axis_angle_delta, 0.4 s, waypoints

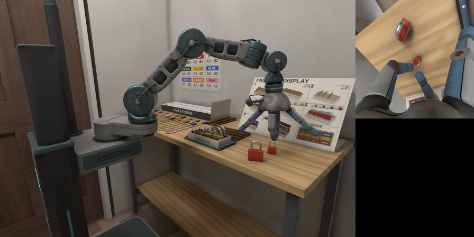R 481 -494 896, 3 -9 -100, 96 27 0, 12, tips 0 -15 157, 124 0 138, 0 15 157, -124 0 138. Base. Camera -239 -817 1146, 61 75 -24, 77 -64 -4

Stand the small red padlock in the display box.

position: 0.0 0.6 -2.8; rotation: -0.02 0.00 1.00 2.6; gripper: 1.2; thumb: 0.0 -0.1 0.0; index: -0.1 0.0 0.1; middle: 0.0 0.0 0.0; ring: 0.0 0.0 0.0
base: 0.0 0.0 0.0
